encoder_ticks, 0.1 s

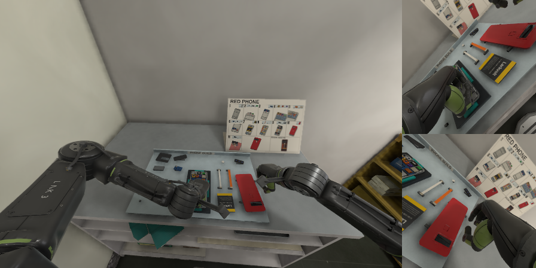R joints 34 56 -40 131 40 -81 48, 423 -214 71, 1 1 -100, 99 14 1, 5, tips 17 33 106, 18 61 108, 6 44 75, -10 40 66, -21 39 60. L joints 81 26 -108 128 31 -81 98, 370 20 21, 2 -1 -100, -97 25 -2, 0, tips 17 -40 104, 20 -50 105, 7 -44 64, -9 -41 58, -21 -41 52. Torso joints 376. Base. Camera 104 6 559, 79 6 -61, 7 -100 0
2435,2688,1591,3537,2502,1121,2595,5,17,33,106,18,61,108,6,44,75,-10,40,66,-21,39,60,2967,2345,819,3505,2402,1124,3165,0,17,-40,104,20,-50,105,7,-44,64,-9,-41,58,-21,-41,52,376,0,0,2048

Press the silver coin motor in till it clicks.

2437,2688,1591,3536,2504,1120,2595,5,18,33,106,18,62,108,6,44,74,-10,40,66,-22,39,59,2961,2342,814,3500,2404,1123,3164,0,19,-55,96,22,-37,98,7,-45,63,-10,-42,56,-21,-42,51,375,0,0,2048
